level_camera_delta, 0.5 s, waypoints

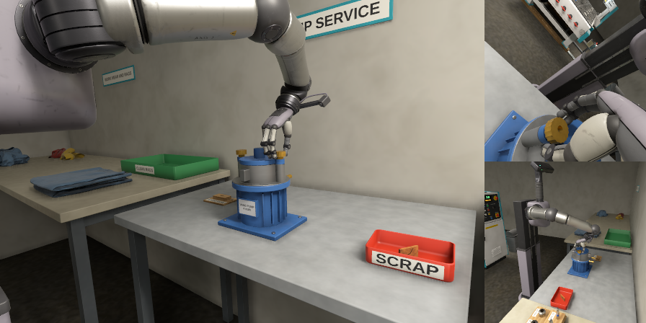R 87 94 713, 0 100 1, -75 0 -66, 36, tips 12 15 105, 20 63 105, 6 64 105, -8 34 55. Base. Camera 292, -1 15 99, 100 5 0

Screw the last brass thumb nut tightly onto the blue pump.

R501499500500347499501t499500499i500500500m500500500r500500500 B500500500
